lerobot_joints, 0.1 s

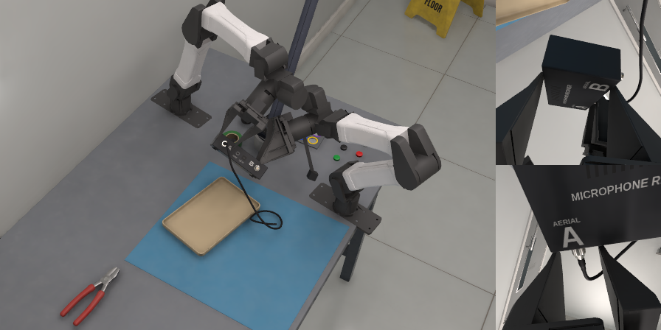R joints 81 17 76 75 152 45, 248 28 219, 89 -4 -45, -20 86 -46, 42. L joints 101 -44 158 7 156 -19, 186 98 144, 83 -51 -21, 49 49 72, 74. Camera 1170 733 1395, -56 -38 -74, -62 79 6
{"right_j1.pos": 81.3, "right_j2.pos": 17.3, "right_j3.pos": 75.6, "right_j4.pos": 75.3, "right_j5.pos": 152.4, "right_j6.pos": 45.4, "right_grip.pos": 56, "left_j1.pos": 100.6, "left_j2.pos": -43.7, "left_j3.pos": 158.0, "left_j4.pos": 6.9, "left_j5.pos": 155.9, "left_j6.pos": -18.6, "left_grip.pos": 99}

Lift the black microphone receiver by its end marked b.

{"right_j1.pos": 80.5, "right_j2.pos": 16.6, "right_j3.pos": 77.5, "right_j4.pos": 72.7, "right_j5.pos": 152.4, "right_j6.pos": 43.9, "right_grip.pos": 56, "left_j1.pos": 100.6, "left_j2.pos": -43.7, "left_j3.pos": 158.0, "left_j4.pos": 6.9, "left_j5.pos": 155.9, "left_j6.pos": -18.6, "left_grip.pos": 93}
